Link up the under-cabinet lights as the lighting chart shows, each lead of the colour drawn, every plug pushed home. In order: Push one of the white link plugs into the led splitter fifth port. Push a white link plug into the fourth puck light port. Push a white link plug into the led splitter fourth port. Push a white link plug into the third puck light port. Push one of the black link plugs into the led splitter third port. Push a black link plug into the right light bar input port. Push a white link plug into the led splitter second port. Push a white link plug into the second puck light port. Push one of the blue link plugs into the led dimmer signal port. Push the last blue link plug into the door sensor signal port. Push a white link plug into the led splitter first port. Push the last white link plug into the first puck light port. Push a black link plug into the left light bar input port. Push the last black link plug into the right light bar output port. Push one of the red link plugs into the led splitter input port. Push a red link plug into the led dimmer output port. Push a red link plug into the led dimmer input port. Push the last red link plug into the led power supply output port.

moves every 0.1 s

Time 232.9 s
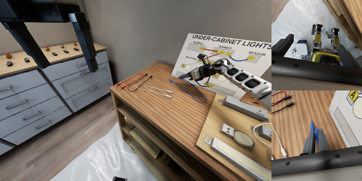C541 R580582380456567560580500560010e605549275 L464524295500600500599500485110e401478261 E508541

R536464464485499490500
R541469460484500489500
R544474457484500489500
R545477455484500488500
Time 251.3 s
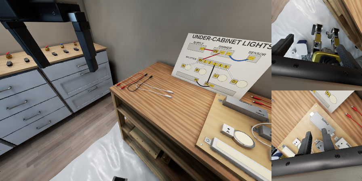C541 R631537320493593536598500519026e628517235 L464524295500600500599500485110e401478261 E508541

R463498545519520502500e500500500
R469501538517517501500e500501502
R479504527513513501500e500502502
R487504517509508500500
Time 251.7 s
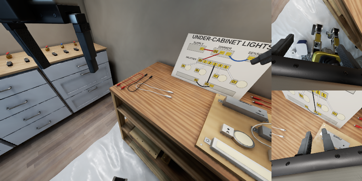C541 R619538334502583555600501496026e628517237 L464525295500600500599500485110e401478261 E508541

R494503508
R498502503501501500500
hold
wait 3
R501500500
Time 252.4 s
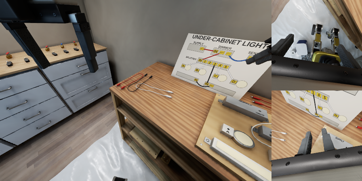C541 R618538336503582557600500494026e628518237 L464524295500600500599500485110e401478261 E508541

R501500499
hold
hold
hold
B500500497
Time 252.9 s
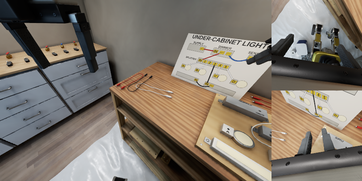C541 R618538335503582557600500494026e628518237 L464524295500600500599500485110e401478261 E508541

B500500489
B500500478
R501500500 L501500500 B500500466
B500500455
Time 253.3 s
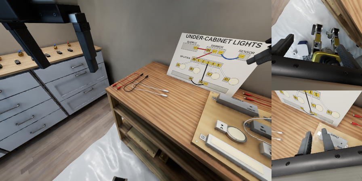C541 R618538335503582557600500494026e628518237 L464524295500600500599500485110e401478261 E509541

R501500499 B500500446
R501500499 B500500438
R501500499 L501500500 B500500431
B500500426
